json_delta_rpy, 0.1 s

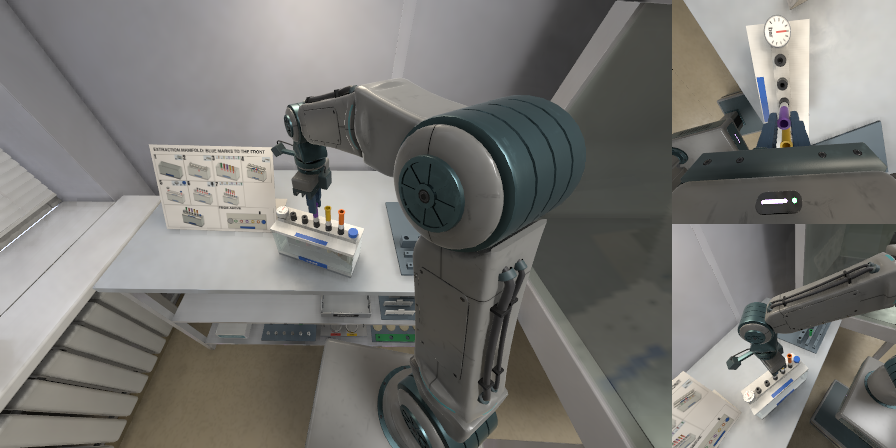R 428 298 229, 0 0 -100, 98 -19 0, 18. Base. Camera 1 164 641, 67 12 -74, 17 -98 0

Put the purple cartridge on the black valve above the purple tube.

{"arm": {"position": {"x": 0.1, "y": 0.3, "z": -0.3}, "grip": 0.29}}
